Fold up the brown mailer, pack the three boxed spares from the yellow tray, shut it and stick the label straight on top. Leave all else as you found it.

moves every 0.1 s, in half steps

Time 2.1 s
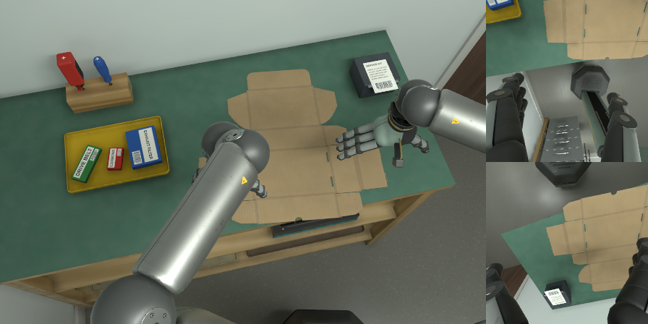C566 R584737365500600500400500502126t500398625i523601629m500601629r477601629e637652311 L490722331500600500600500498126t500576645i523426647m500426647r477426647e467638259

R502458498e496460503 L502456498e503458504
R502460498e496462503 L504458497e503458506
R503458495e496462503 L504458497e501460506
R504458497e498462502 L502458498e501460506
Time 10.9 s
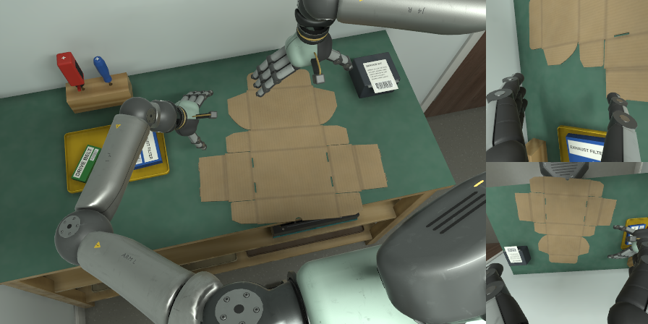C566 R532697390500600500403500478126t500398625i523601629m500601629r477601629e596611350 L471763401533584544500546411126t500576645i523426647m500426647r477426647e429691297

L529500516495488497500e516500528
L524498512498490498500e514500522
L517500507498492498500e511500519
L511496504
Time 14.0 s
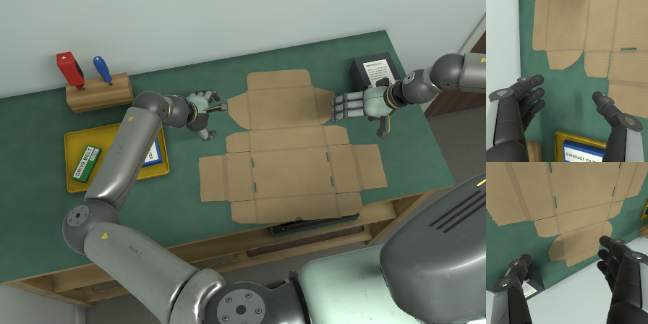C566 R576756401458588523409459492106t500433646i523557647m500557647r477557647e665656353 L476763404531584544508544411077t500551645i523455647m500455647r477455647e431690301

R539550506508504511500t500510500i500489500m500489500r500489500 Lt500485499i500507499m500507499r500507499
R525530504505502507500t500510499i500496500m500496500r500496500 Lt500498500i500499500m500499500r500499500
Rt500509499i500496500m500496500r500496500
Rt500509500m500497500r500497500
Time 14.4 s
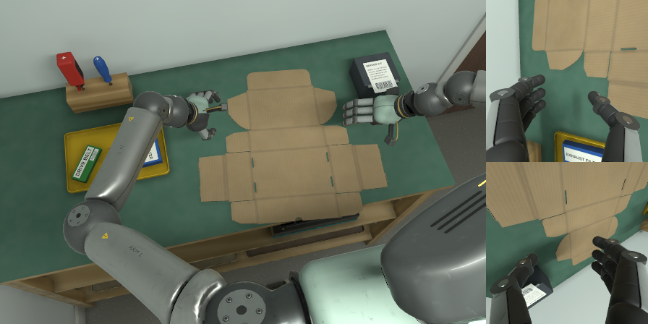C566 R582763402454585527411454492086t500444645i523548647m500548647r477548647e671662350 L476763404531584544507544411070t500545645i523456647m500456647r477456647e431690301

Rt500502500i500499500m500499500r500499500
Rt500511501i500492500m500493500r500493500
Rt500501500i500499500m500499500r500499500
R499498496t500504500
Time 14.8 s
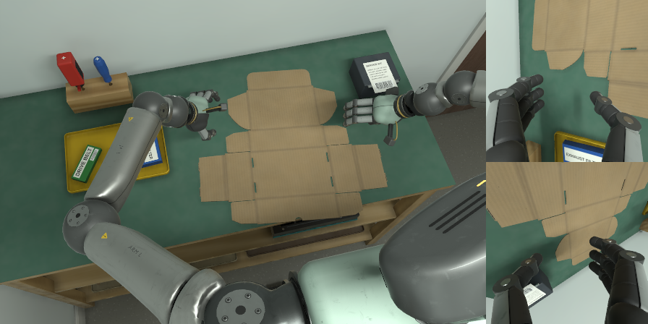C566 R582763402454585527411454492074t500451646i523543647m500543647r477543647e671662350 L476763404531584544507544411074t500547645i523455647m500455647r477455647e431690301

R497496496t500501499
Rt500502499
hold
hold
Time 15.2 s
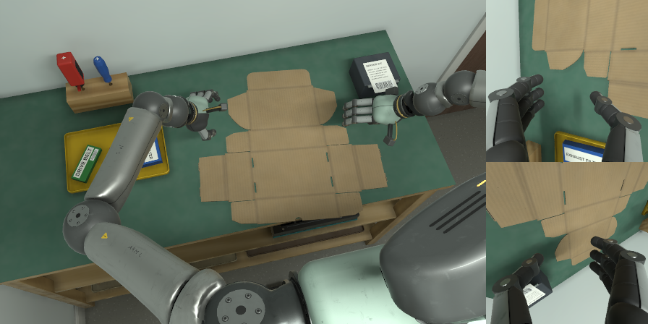C566 R582763402454585527411454492074t500453645i523545647m500545647r477545647e671662350 L476763404531584544507544411074t500547645i523455647m500455647r477455647e431690301

R498540502 L498540498
R495582507 L498578498
R495592509 L500588498
R495582509 L498576500
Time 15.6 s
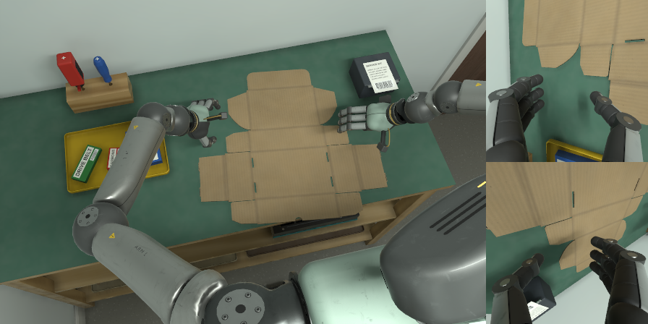C566 R581774403454585527411455492074t500453645i523545647m500545647r477545647e666669353 L476774404531584544507544410074t500547645i523455647m500455647r477455647e434696302

R496564503 L497560496
R498544498 L499542494
R500534498 L501532496
R500526498 L502524498
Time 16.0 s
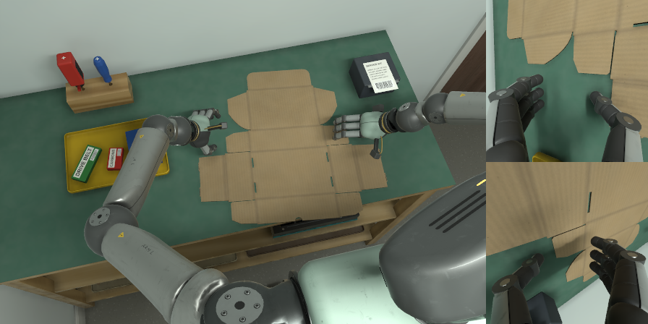C566 R580788404454585527411455492074t500453645i523545647m500545647r477545647e662676355 L476787404531584544507544411074t500547645i523455647m500455647r477455647e437701302

R502514498 L500512498
hold
Rt500497501 Lt500502500
Rt500496501 Lt500503500
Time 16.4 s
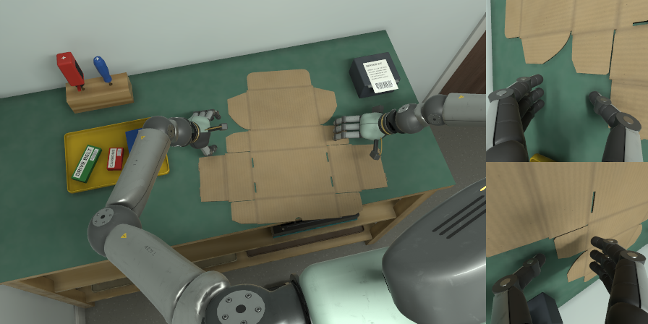C566 R581789404455585528411456492071t500456644i523545647m500545647r477545647e661677355 L476788404531584544508543410072t500545645i523455647m500455647r477455647e438701303

R497510492t500495501 L499510496500498502500
R495508470499496504500t500494501 L507508477
R495508444497492505500t500493501 L513506451502496502500t500504501
R496506424496492503500 L517504437502494500500t500507501e468502450
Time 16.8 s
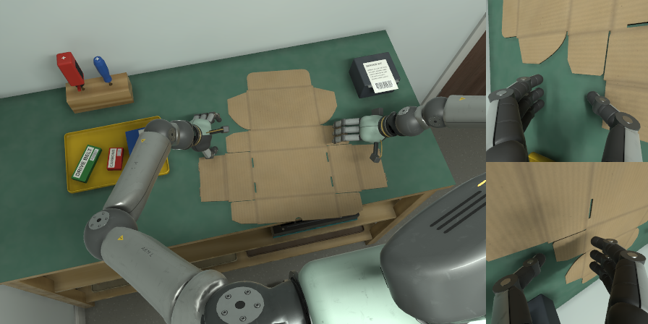C566 R580789401454585527411455489072t500456645i523545647m500545647r477545647e663677354 L477788400530585544509543410069t500541645i523455647m500455647r477455647e436702299

R497506417496492503500t500493501 L518502431502494500500t500510501
R496504422496492503500t500493501e525518478 L518502432500494500500t500511500
R496504424496492503500e525522476 L518502434500494500500t500512500
R499504427496492503500t500494500e521512481 L519502436500494500500
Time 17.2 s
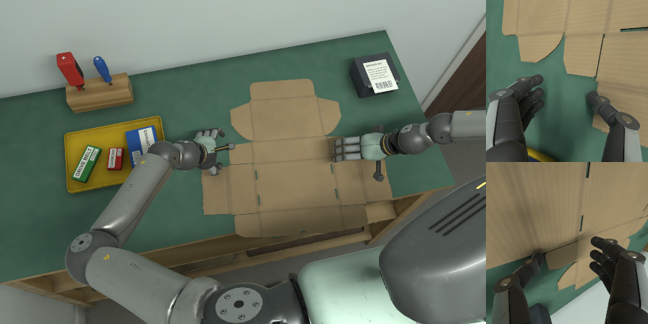C566 R579788387453585524412455484075t500453645i523545647m500545647r477545647e669679349 L480788388528584546513544411071t500543645i523455647m500455647r477455647e429701289

R498504432496492503500 L518502434500494500500t500511500
R499504452 L518502434500494500500
R501504478498498500500t500497500 L518502434498496500500t500510499
L519502436498496500500
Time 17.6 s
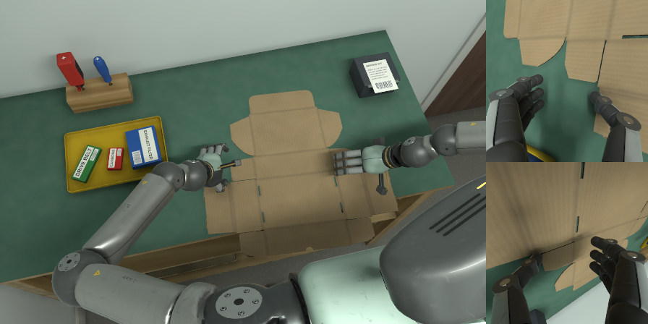C566 R578788377452585522413455480077t500451645i523545647m500545647r477545647e671679347 L484788374526584547517544412075t500547645i523455647m500455647r477455647e426701280

L517500441500494500500t500509499
R501504494t500498500 L512502460t500507499
Rt500499500
Rt500499499 Lt500504500
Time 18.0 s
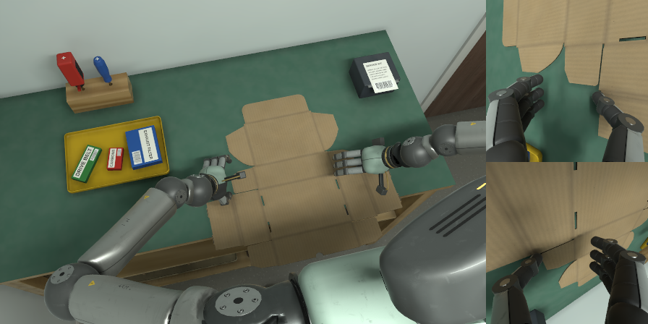C566 R578788377452585522413456480077t500451645i523545647m500545647r477545647e671679348 L486788366524584548520544412078t500551645i523455647m500455647r477455647e424700275

Rt500500499 L501502496
R501498492 L498498498t500506500i500497500m500497500r500497500
R494474487500500498500 L483474511500498498500t500510500i500493500m500493500r500493500e493482507
R487452480503502493500t500501500 L471450523499496494500t500514499i500491500m500490500r500490500
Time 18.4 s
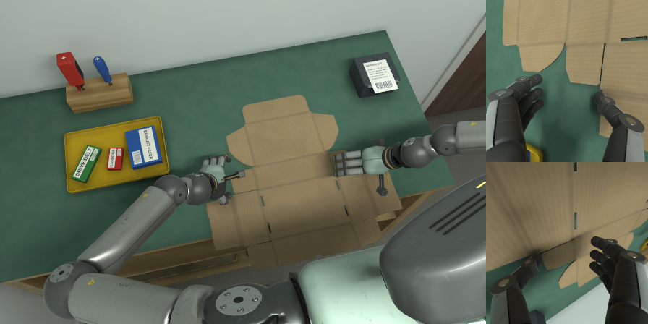C566 R578786376452585521412456480076t500451645i523545647m500545647r477545647e671678347 L485786367525585547520543412085t500555645i523452647m500452647r477452647e423699275

R473462454510502484500 L477454524496492484500t500509500i500490500m500490500r500490500
R464490423516502475500 L492476515492488477500t500502500
R459502405518502471500t500502501e413524556 L498484512491486471500
R462504409516502471500e380530563 L502490510491486471500t500497500
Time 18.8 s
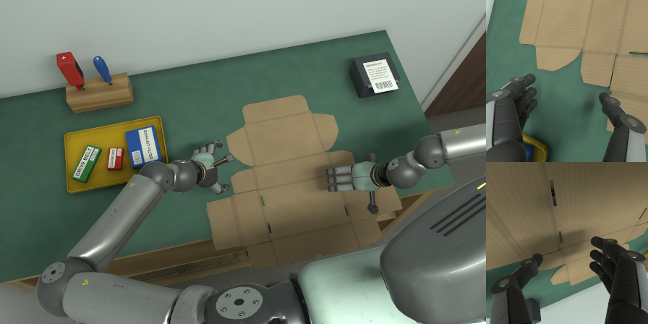C566 R571782362467589531406473478075t500452645i523545647m500545647r477545647e661680354 L482779371534582545534534412101t500561645i523443647m500443647r477443647e422696275

R468504426514502476500t500501500 L501492508492488477500
R475504443513502482500 L501494506493490481500
R480504448512502484500e361544529 L503492504495492483500
R483504452510502484500e339538521 L505492503496492484500
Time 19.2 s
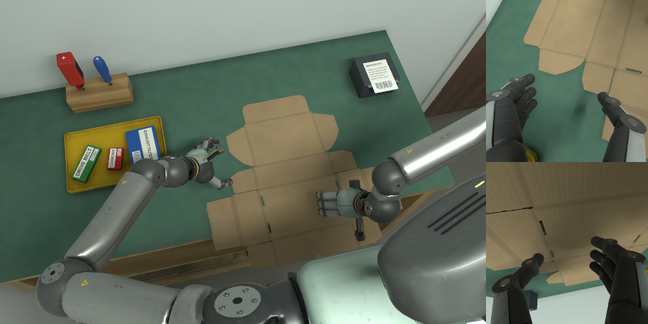C566 R565783348480589540403489476074t500453645i523545647m500545647r477545647e634688364 L483777373544578544546523414099t500559645i523442647m500442647r477442647e422696275

R484510460508502487500e337516509 L503492504495490483500
R484514464508502487500e324486503 L503494506495490481500
R490518473506502489500e335460493 L503494506493490479500
R500526486505502491500e394468492 L505490507492488475500
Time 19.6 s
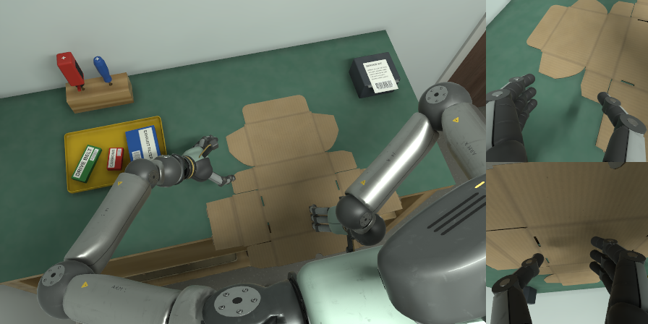C566 R560786340487588545403498476074t500453645i523545647m500545647r477545647e598687365 L483776375551574544554512417099t500559645i523442647m500442647r477442647e423697275

R506530497501502496500e454486493 L505488509492486473500
R506524499e491500497 L508488511491484471500
R504516499e504504499 L508490511490484471500
R502514498 L505490509489484469500
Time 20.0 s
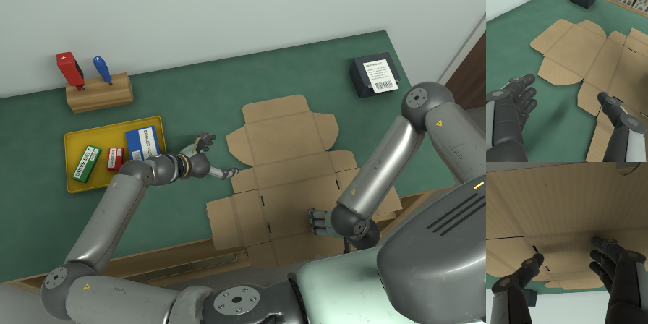C566 R561791340489588546403500477074t500453645i523546647m500545647r477545647e592686363 L484774377561565545564493424099t500559645i523442647m500442647r477442647e423699275

R502514498 L503490508491484471500
L503492508491484471500
L503490508491486471500
L505490509491486469500
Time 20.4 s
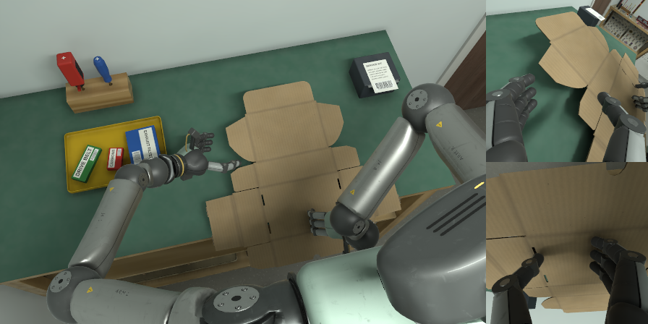C566 R561792340489588546403500477074t500453645i523546647m500545647r477545647e593687363 L485772379569553549569472433099t500559645i523442647m500442647r477442647e425703273

L505490509491484471500
L505490507491484471500
L505492507490484471500
L507492509490486471500
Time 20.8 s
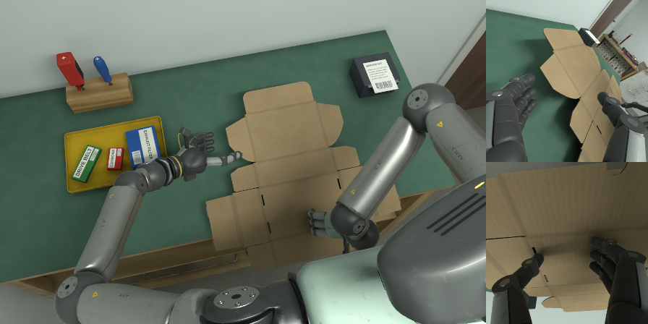C566 R561792340489588546403500477074t500453645i523546647m500545647r477545647e593687363 L486770382574541554567452444099t500559645i523442647m500442647r477442647e427707272

L505490507492488475500
L502494502498492486500
hold
hold
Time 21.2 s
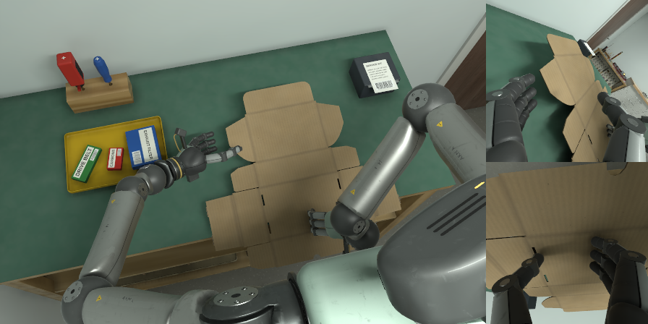C566 R561792340489588546403500477074t500453645i523546647m500545647r477545647e593687363 L486769383575534557564442450099t500559645i523442647m500442647r477442647e429710270

R502504498
R502506498
hold
hold
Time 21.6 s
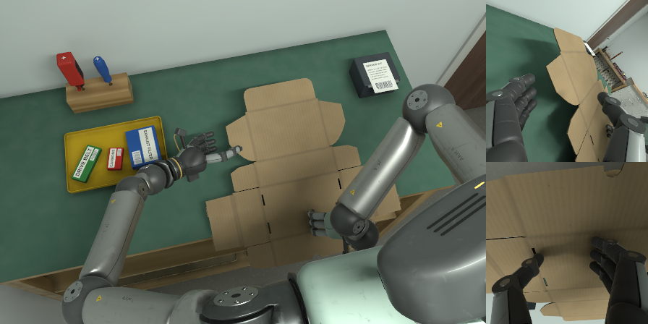C566 R561793340489588546403500477074t500453645i523546647m500545647r477545647e593687363 L486769383575534557564442450099t500559645i523442647m500442647r477442647e429710270

hold
L508526499
L514554500
L527554504
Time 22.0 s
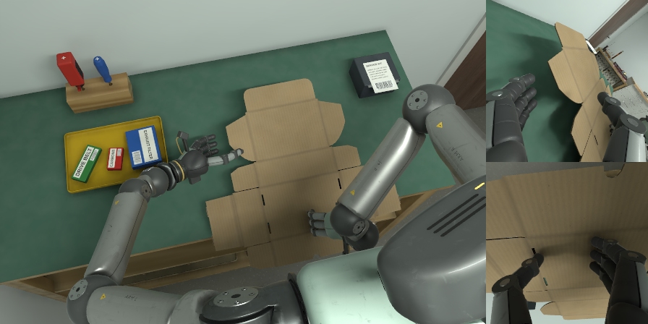C566 R561793340489588546403500477074t500453645i523546647m500545647r477545647e593687363 L487775383575534557564442450099t500559645i523442647m500442647r477442647e431713272

L540534508
L554516510
Ri500499500 L563504513
L569498514
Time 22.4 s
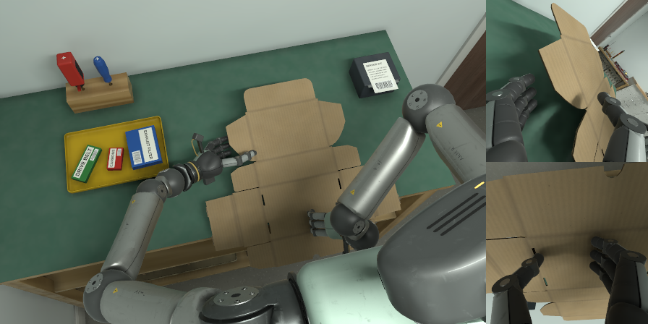C566 R561793340489588545403500477074t500453645i523546647m500545647r477545647e593687363 L498780386575534557564442450099t500559645i523442647m500442647r477442647e436718275

L565496514
R502498500 L542498508
R502494500 L512500502
R502490500i500499500 L504500497500502500500
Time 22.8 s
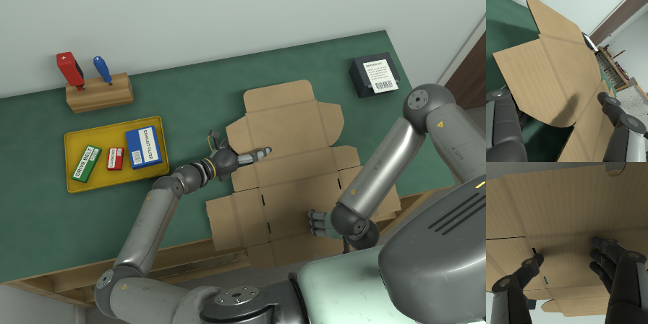C566 R561793340489588545403500477074t500453645i523546647m500545647r477545647e593687363 L507780388575534557564442450099t500559645i523442647m500442647r477442647e439721277

R502488498 L502498498
R502482500502500502500
R502480502503502504500 Li500500499
R502482510508502511500
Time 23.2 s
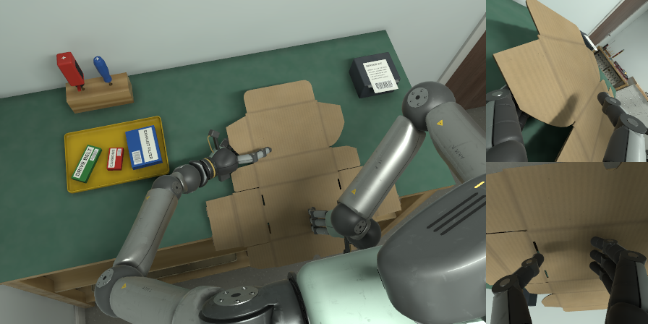C566 R561789341488588546403499477074t500453645i523545646m500545647r477545647e592686364 L507780388576534556564442449099t500559645i523442647m500442647r477442647e439721278

R501486518513502518500
R500490526515502522500
R497496533515502522500
R495502543510500515500
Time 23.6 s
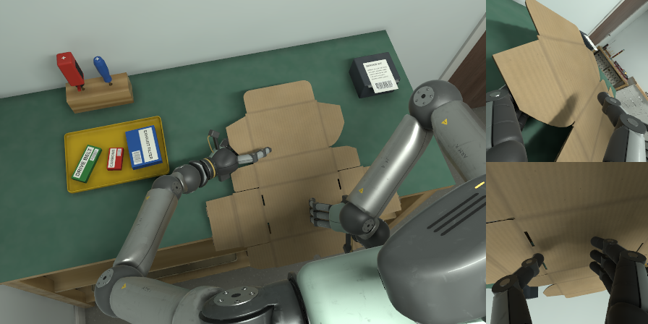C566 R560787346478581554403488478074t500453645i523545646m500545647r477545647e597685365 L507780388576534556564442449099t500559645i523442646m500442647r477442647e439721278

R491506550505500505500e490428514
R491510534502500502500e495458509 Li500500501
R495516509e500490502
R502522498i500501500e510508502
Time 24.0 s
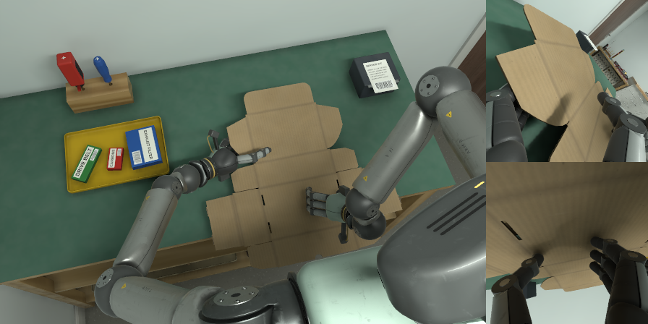C566 R558790355475578558404485478075t500453645i523545646m500545647r477545647e597678366 L507780388576534556564442449099t500559645i523441647m500442647r477442647e439721278

R501524496e517512504
Re506508501
R501516494t500500501e482496501
Ri500499501e478490501 Li500502500
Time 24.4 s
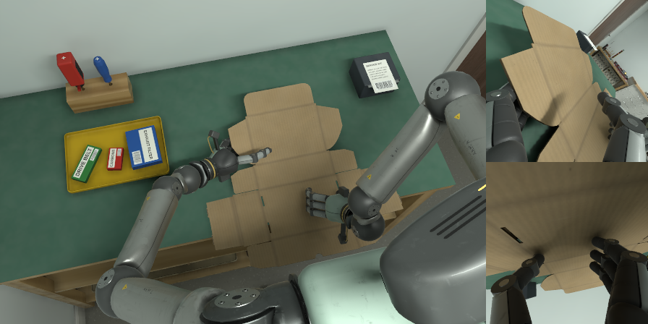C566 R559791355476577559403486478073t500454644i523547646m500545647r477545647e602681367 L507780387576534556564442449099t500559645i523441647m500442647r477442647e440721278

Rt500498502
Li500502500
Lt500498500i500501500m500501499r500500499
Ri500499501 L503490495503502504500t500495500i500500501m500504499r500504499
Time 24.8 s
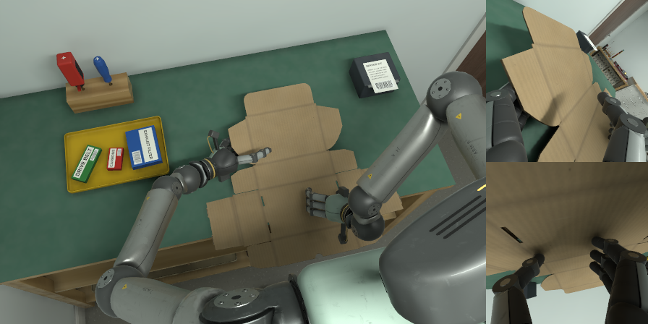C566 R559791355476577559403487478073t500454645i523546647m500545647r477545647e603681367 L507780387576534556564442449099t500559645i523441646m500443647r477442647e440721278

Rt500497501 L505482491505506505500t500491501i500500501m500507500r500507500
R499516494497498505500i500498501 L504480489505508505500t500489500i500501500r500510500
L505480491507508505500t500492500i500499500m500506500r500506500
Ri500498500 L505480491507508505500m500505500r500505500
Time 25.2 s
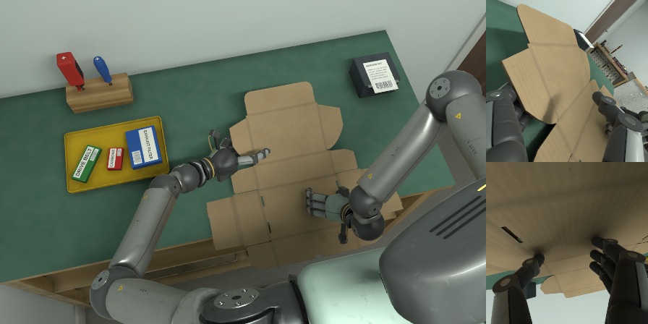C566 R558791355476578558403486478073t500454645i523546647m500545647r477545647e603681367 L507776385577534554563446444082t500549645i523439646m500449647r477451646e437719277

Rt500496501 L506480489507508505500t500504500i500501500m500501500r500501500
L507476481509512507500t500500501i500506501m500504500r500504500
Ri500498500 L508474471511516508500t500488500i500512501m500510500r500509500
L508470458514522510500t500474498i500518502m500517500r500515500e471468494
